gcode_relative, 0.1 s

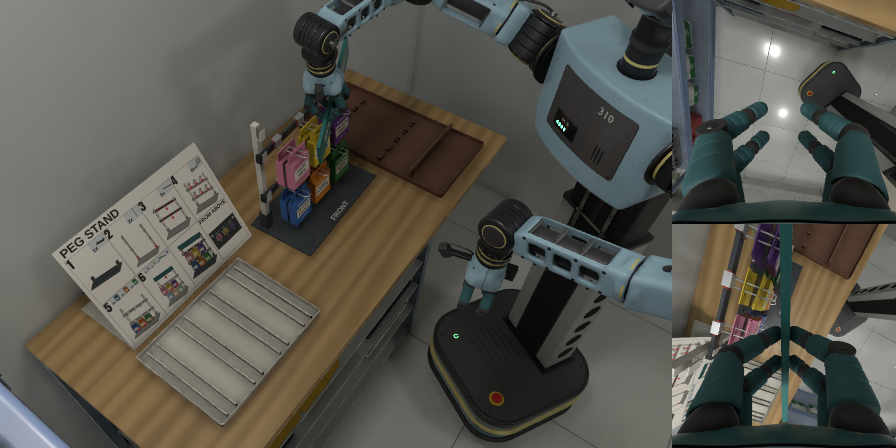R 507 -350 1185, -16 -15 -98, -81 58 5, 2, tips 19 -8 130, 19 10 130, -19 10 130, -19 -8 130. L 423 148 1078, 3 -3 -100, -71 -71 0, 33, tips 19 25 131, 19 -25 131, -19 -25 131, -19 25 132. Base. Camera 906 574 2015, -26 -58 -77, -91 41 0

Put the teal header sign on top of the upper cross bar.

T1 G91 G1 X-0.6 Y-1.3 Z-0.1 A0.0 B0.0 C0.0 S0.0
T2 G91 G1 X-0.5 Y-1.2 Z0.4 A0.0 B0.0 C0.0 S33.8
